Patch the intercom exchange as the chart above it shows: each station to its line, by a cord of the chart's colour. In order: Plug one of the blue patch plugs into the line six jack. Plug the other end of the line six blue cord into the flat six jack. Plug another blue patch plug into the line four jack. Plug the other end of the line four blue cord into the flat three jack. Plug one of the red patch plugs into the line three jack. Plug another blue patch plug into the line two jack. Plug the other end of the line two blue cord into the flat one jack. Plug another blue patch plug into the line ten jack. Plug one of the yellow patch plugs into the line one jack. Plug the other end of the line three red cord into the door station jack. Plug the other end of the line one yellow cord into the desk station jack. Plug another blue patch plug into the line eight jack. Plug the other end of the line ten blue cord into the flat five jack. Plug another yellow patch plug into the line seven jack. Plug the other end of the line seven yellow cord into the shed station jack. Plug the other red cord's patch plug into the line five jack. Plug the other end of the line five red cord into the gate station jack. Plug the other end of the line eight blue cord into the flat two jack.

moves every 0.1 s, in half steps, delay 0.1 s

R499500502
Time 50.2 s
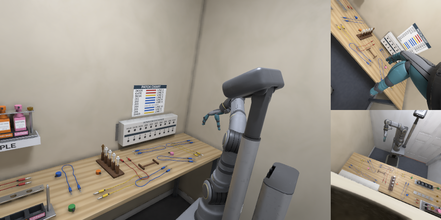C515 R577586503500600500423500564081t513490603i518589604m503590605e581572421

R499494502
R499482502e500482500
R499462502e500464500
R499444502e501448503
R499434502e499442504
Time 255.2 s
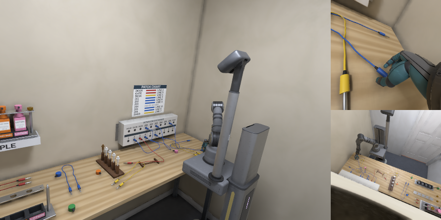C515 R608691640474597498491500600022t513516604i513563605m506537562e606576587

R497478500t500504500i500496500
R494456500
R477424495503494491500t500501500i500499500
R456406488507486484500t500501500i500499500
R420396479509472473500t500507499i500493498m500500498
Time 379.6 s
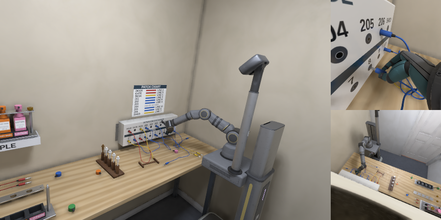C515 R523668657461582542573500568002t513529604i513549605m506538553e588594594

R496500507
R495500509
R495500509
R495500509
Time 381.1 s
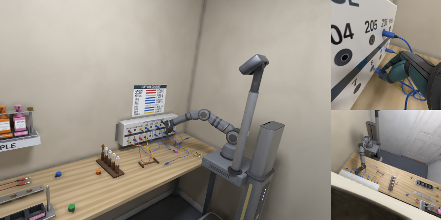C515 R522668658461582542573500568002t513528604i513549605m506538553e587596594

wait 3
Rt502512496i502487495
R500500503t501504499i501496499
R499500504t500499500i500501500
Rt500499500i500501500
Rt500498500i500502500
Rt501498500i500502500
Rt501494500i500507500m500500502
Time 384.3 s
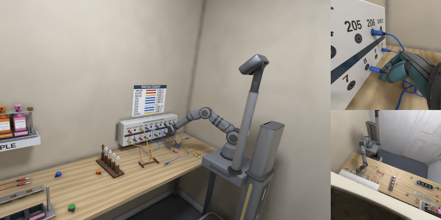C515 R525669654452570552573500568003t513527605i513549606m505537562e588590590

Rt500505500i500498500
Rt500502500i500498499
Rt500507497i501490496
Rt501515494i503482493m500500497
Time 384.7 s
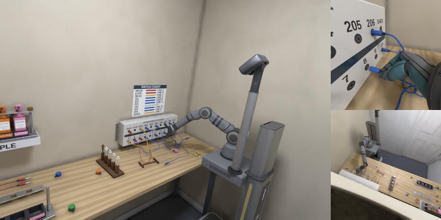C515 R525669654452570552573500568000t513531605i513547606m505537562e588590590

R500500503t502519492i504479491
R496498507
R491498513m500500497
R485498519t502518493
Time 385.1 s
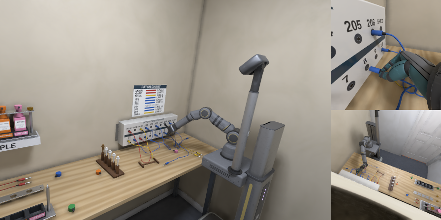C515 R525669655452571552573500568000t512532604i514545606m505537559e588590590

R481500523m500500497
R478500526
R475500526m500500498
R481500520
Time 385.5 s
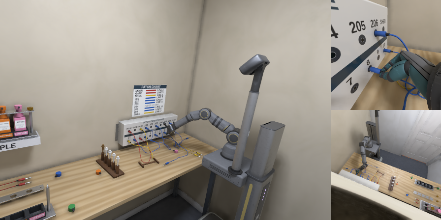C515 R523669657452571552573499568000t511532604i514545606m505537556e587593591

R485498516m500500498
hold
R486500515
Rm500501499
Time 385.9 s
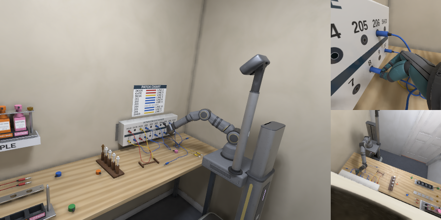C515 R522669658453571552574499568000t510532604i514545606m505537554e587594591

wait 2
R496500504t504517493
R503500497t503510496i502489495m500499502
R505500494t503497499i500504499m500498506
R505498494t502489500i499513499m500499508
R508492491t501488501i499514500
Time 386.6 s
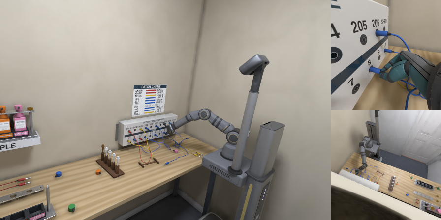C515 R523669657452571552573500568000t511531604i514546605m505537556e587593591

R512484487m500500504
R522474479501500499500t500496500i500504500m500500502
R530468468505498494500t500499500
R540462458516496483500
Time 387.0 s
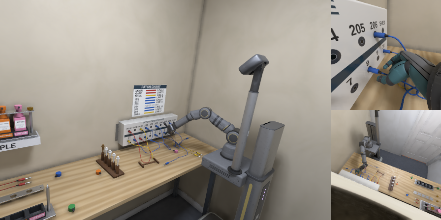C515 R524667655452570552573499568015t512520605i513559605m505536562e588590590

R547456450529492472500
R548452446539486465500
R549446445546480463500
R552440445543468466500
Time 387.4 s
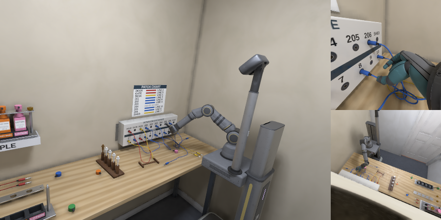C515 R530661648458569559569483570016t512519605i513559605m505536562e590583585

R556434446537456472500
R556430449521450484500
R555430453504448493500
R550436459494454500500
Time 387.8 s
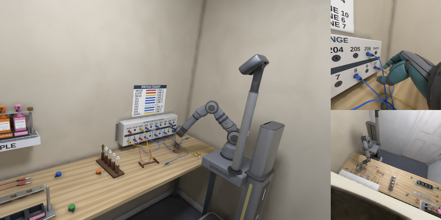C515 R538651640456563564550458576016t512519605i513559605m505536562e595573577

R546444463489462503500
R536456471490472505500
R526466478492480503500
R517480488
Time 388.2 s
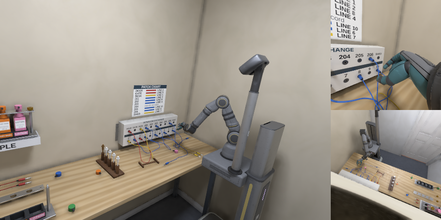C515 R545642633442564550532461587016t512519605i513559605m505536562e611561572

hold
hold
R501498501499500501500
hold
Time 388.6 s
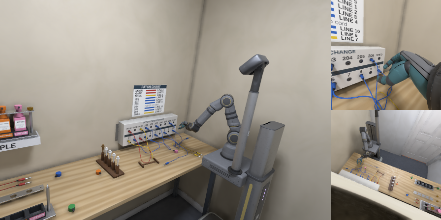C515 R547639631439565546528463589016t512519605i513559605m505536562e616559571

hold
B501501500
B505508500
B512520500
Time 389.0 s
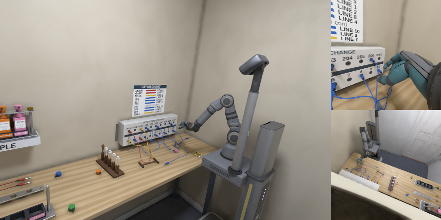C515 R547639631439565546528464589016t512519605i513559605m505536562e616559571

B518531500
B519531501
B514522501
hold
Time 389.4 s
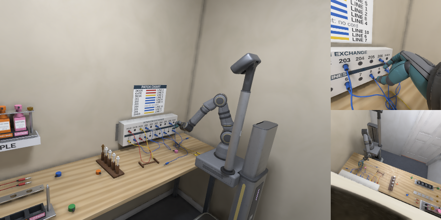C515 R532639628439565545528464589016t513519605i513559605m505536562e604559568

hold
hold
hold
hold
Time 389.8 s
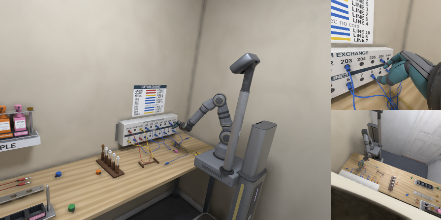C515 R532639628439565545528464589016t512519605i513559605m505536562e601559568

hold
hold
R513506515500498497500
R526514530498494493500
R547524555498486487500
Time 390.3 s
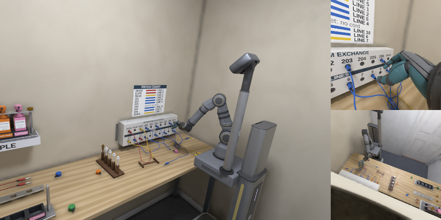C515 R532639628439565545527464589016t512519605i513559605m505536562e601559568

R564532574497480480500
R581540592496472472500
R594546605496466463500
R598550612496458458500
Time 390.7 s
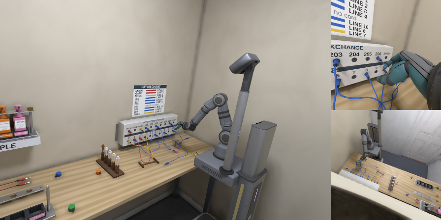C515 R540644638441571539516463591016t513519605i513559605m505536562e604558571

R602554613496454452500
R604554614494450448500
R604556614494448445500
R604556614495448444500
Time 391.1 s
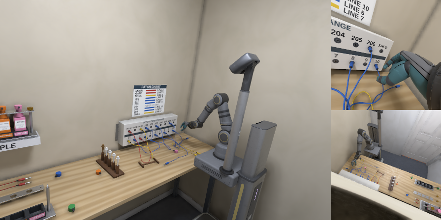C515 R555652655451584525486464592016t513519605i513559605m505536562e607560580

R604556614495448444500
R602554616497450445500
R603556619497450448500e528562595
R596560620497454451500
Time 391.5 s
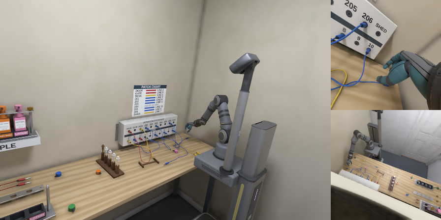C515 R571661672472595512452476585016t512519605i513559605m505536562e613566594

R586566619497458453500
R560572614496464458500
R531572607496470466500
R500566591498480476500
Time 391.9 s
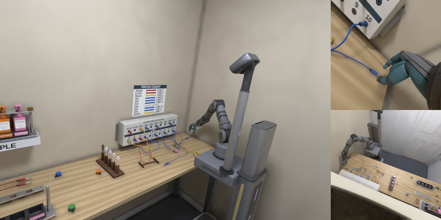C515 R585670690494600506430491571016t512519605i513559605m505536562e612579609

R479556571500488486500
R472542550501494493500
R473528535
R481516520
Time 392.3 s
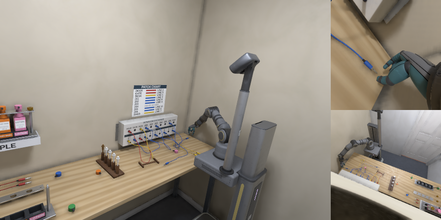C515 R585680703504600504424500565016t512519605i513559605m505536562e608596617

hold
hold
hold
hold
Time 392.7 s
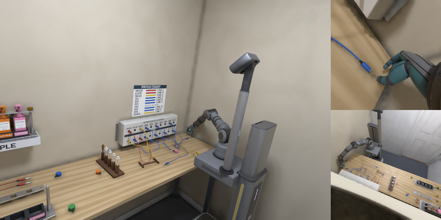C515 R583682706505600505423500564016t512519605i513559605m505536562e607600619

hold
R491508489500502500500
R484520479
R474532470
R471540467500502500500
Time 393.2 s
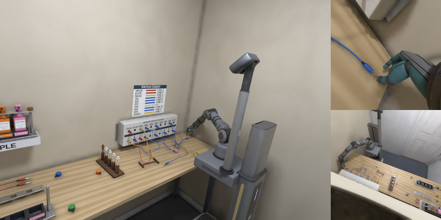C515 R582684704505600505424500565016t512519605i513559605m505536562e606599618

R475540471
R481536477
R490528485
R494522492
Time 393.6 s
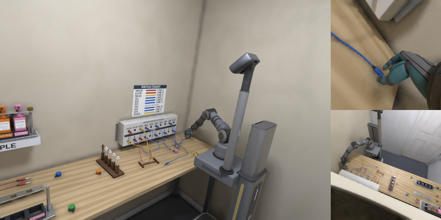C515 R578690700505600505424500565016t512519605i513559605m505536562e605599618

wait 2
Rt500501500
hold
Rt501501500
hold
Rt501503500i500498501
Rt501505500i500496500
